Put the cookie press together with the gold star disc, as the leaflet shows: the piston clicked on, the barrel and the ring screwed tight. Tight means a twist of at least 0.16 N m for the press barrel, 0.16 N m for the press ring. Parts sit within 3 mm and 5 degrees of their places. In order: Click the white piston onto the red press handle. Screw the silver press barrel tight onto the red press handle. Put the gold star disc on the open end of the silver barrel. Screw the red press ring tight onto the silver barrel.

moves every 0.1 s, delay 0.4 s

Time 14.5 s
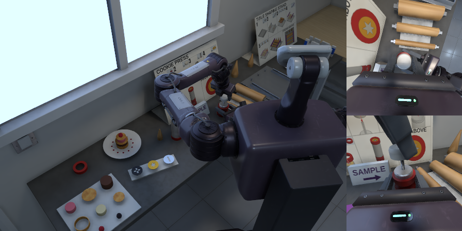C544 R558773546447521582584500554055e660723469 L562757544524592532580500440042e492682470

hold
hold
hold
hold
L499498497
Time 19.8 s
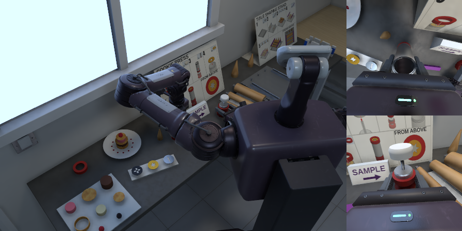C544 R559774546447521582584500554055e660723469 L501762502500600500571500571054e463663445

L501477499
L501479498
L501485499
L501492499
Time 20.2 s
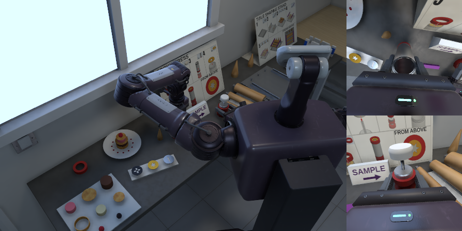C544 R558774546447521582584500554055e660723469 L501758502500600500571500571053e462662445

hold
hold
L503497501500497500500
L507494503500494500500
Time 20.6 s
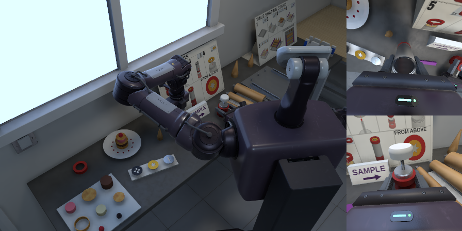C544 R559774546447521582584500554055e660723469 L501751502500600500571500571053e462659443

L512491506500491501500
L515488508500488501500
L519486510500485500500e514491514
L521484511501482500500e518485515
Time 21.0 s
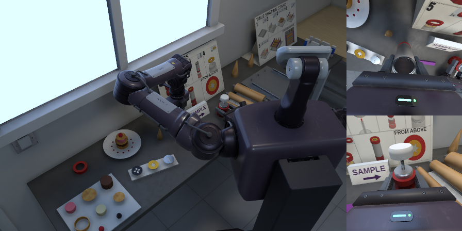C544 R558774546447521582584500554055e660723469 L501750503501600500568500573053e462658443

L522483512501481500500e520487516
L522483513500482500500e521488516
L522484512500482500500e523487515
L522485512500481500500e522489514
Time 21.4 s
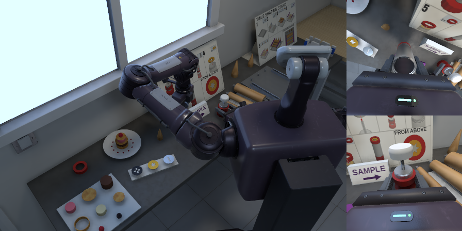C544 R558774546447521582584500554055e660723469 L508745507500600500552500585053e467656448

L522486512500481500500e524489514
L522486513500482500500e525489513
L523487513501482500500e525493513
L523489513501482500500e526493512
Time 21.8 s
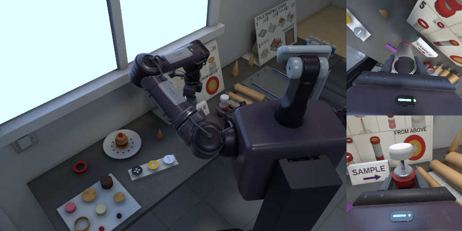C544 R559774546447521582584500554055e660723469 L519738514500600500522500598053e477649455

L523491513500481499500e527495513
L522491514500481500500e526499513
L523492513500482500500e529498513
L524494513500482500500e530498511
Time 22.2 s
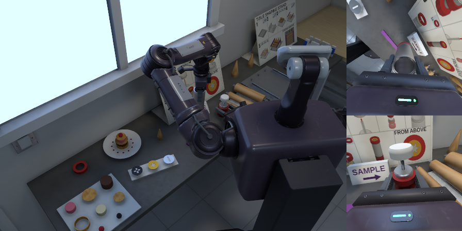C544 R559774546447521582584500554055e660723469 L528733520500600500497500600053e485645459

L524495514501482500500e530503512
L524496514501481500500e530507512
L524497514500481500500e533505510
L524498514500482500500e536506509
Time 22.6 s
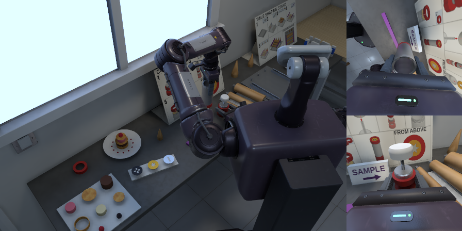C544 R559774546447521582584500554055e660723469 L538730527500600500469500595053e496643464

L524499514501482500500e536510509
L523499513501482500500e536512508
L521498512500484499500e535512506
L516499509500487499500e532510504
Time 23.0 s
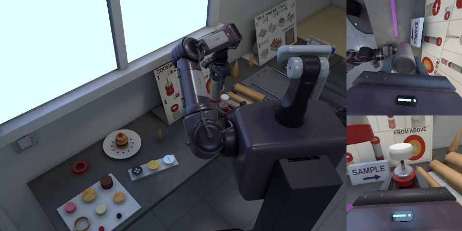C544 R559774546447521582584500554055e660723469 L549729534500600500443500582053e509644469

L511499506501491500500e525509502
L507499503501495500500e518509502
Le511506501
L499499498500499500500
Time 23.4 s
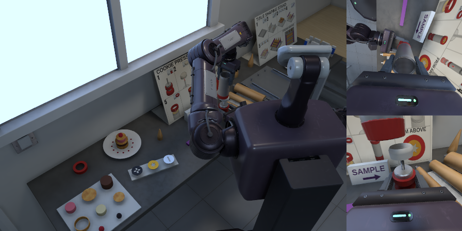C544 R559774546447521582584500554055e660723469 L559729540500600499423501564053e524648472

hold
hold
hold
hold
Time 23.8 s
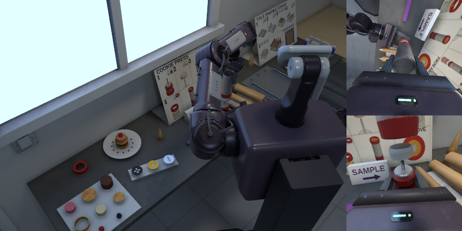C544 R559774546447521582584500554055e660723469 L562729542500600500419500559053e530650472

L497499497
L496499496
hold
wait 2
L499506499
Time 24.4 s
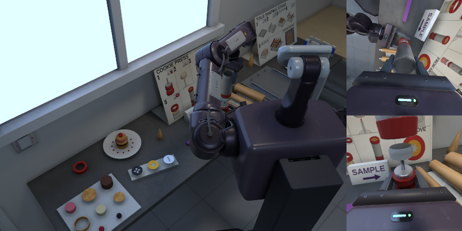C544 R559774546447521582584500554055e660723469 L561729542500600500419500559053e530650472

L500512500
L500514499
L499514498
L499518497
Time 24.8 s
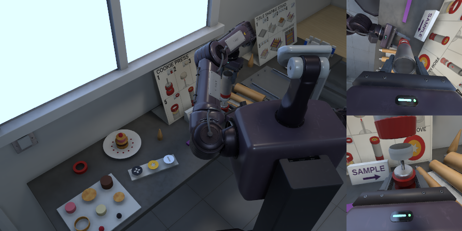C544 R559774546447521582584500554055e660723469 L561729542500600500419500559053e529650472

L499521498
L499520498
L499515498
L499511497
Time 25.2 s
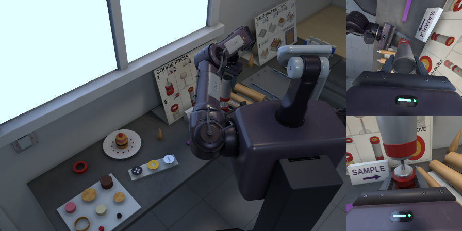C544 R559774546447521582584500554055e660723469 L561736543500600500419500559053e529653473

L499508497
L499505497
hold
hold
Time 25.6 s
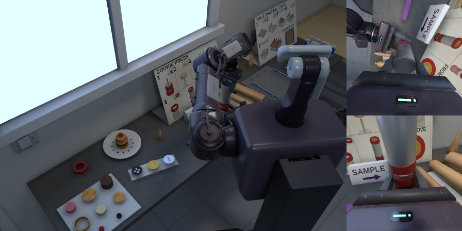C544 R559774546447521582584500554055e660723469 L561744543500600500419500559053e529658475

L499501498500522500500
L498502498500543500500
L498502498500550500500e505501500
L499502498500551500500
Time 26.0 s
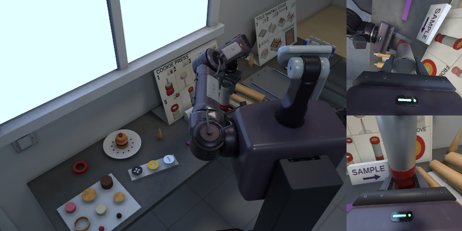C544 R559774546447521582584500554055e659723469 L561746542500600500419500558053e528659475

L499502498500551500500e503502500
L499502498500551500500e504505501
L498502498500551500500e504508502
L498502498500552501500
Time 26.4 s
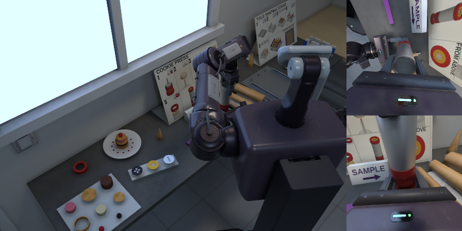C544 R559774546447521582584500554055e659723469 L561746542500600500467500594053e528657475

L498502498501551501500e504504501
L498502498501551500500e504506502
L498502499500551500500e503505501
L498502499501551501500e504504501
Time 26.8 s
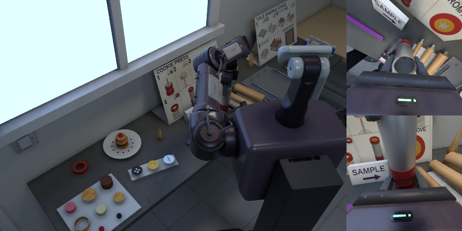C544 R559774546447521582584501554055e659723469 L561746542500600500552500586053e529656474

L498502498501551501500e503505501
L498502499501551500500e503504501
L498502499501551500500e504504501
L499502499501551501500e504503500
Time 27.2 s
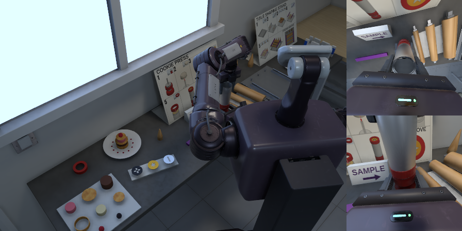C544 R559774546447521582584500554055e659723469 L561746542501600499594500534053e529657475

L499502499501551500500e503505501
L498502499501552500500e501504501
L499502499501551500500e503504501
L499502499501551500500e503504501
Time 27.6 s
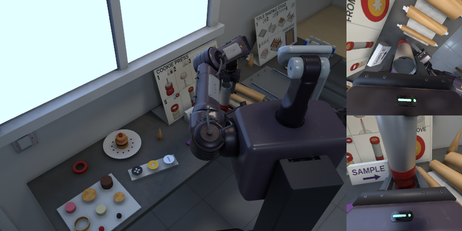C544 R559774546447521582584500554055e659723469 L561746542500600499591500458053e529657475

L499502499501551500500e502504501
L499502499501551500500e500502500
L499502499501551500500
L499502499501548500500
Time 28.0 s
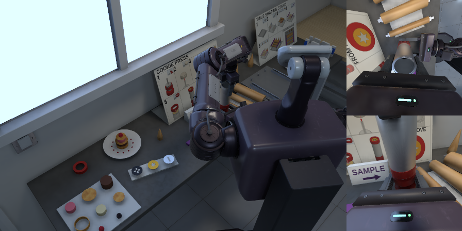C544 R559774546447521582584500554055e659723469 L561746542500600499535499406053e529657475

L499502498501530500500
L499501498501511500500
hold
hold
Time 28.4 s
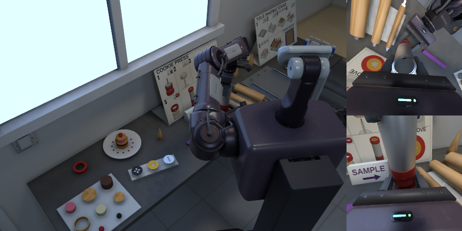C544 R559774546447521582584500554055e659723469 L561746542500600500460499408053e529656474

L499502499500500500514
L499502499500500500511
L499502498
hold
